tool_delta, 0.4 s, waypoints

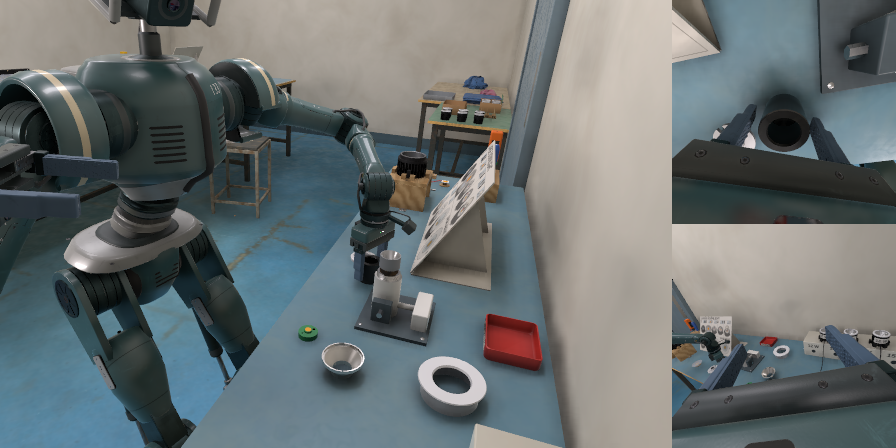R -240 166 431, 99 7 15, 15 -5 -99, 110. L 110 540 945, 0 100 0, -66 0 -75, 74. Base. Camera 566, 2 41 91, 100 -5 0

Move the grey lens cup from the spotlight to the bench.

R500500500 L513509442491510512492 B500500500
